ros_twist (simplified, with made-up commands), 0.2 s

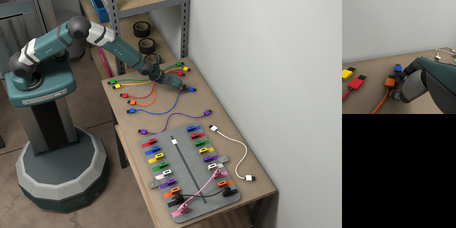R 247 682 16, -30 38 -87, 78 63 1, 13, tips 14 27 125, 15 65 125, 7 44 75. Base. Camera 1520 126 1434, -60 24 -76, 38 93 0

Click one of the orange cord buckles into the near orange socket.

twist: {linear: {x: -0.019, y: 0.084, z: 0.002}, angular: {x: -0.15, y: -0.13, z: 0.24}}
gripper: {position: 0.012}
thumb: {thumb_x: -0.001, thumb_y: 0.007, thumb_z: -0.001}
index: {index_x: 0.000, index_y: 0.000, index_z: 0.000}
middle: {middle_x: 0.000, middle_y: 0.000, middle_z: 0.000}
cmd_vel: {linear: {x: 0.000, y: 0.000}, angular: {z: 0.00}}
